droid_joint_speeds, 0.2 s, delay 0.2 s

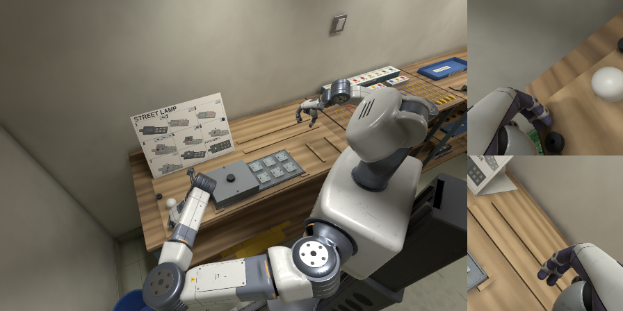R joints 106 111 -89 141 -105 76 -140, 352 -408 180, 0 0 -100, 99 -15 0, 42, tips 15 18 124, 24 75 126, 6 75 125, -10 40 66, -21 39 60. L joints 74 43 -86 109 46 -109 123, 535 245 35, 0 0 -100, -48 -88 0, 38, tips 15 -20 124, 24 -73 126, 6 -73 125, -10 -40 66, -21 -39 60. Torso joints 641. Base. Camera 97 454 854, 43 -54 -72, -80 -60 -4

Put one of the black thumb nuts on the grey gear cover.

[0.00, 0.00, 0.00, 0.00, 0.00, 0.00, 0.00, 0.56, 0.000, 0.000, 0.000, 0.000, 0.000, 0.000, 0.000, 0.000, 0.000, 0.000, 0.000, 0.000, 0.000, 0.000, 0.000, -0.01, 0.00, 0.02, 0.00, -0.01, -0.01, -0.01, 0.60, 0.000, 0.000, 0.000, 0.000, 0.000, 0.000, 0.000, 0.000, 0.000, 0.000, 0.000, 0.000, 0.000, 0.000, 0.000, -0.001, 0.000, 0.000, 0.00]
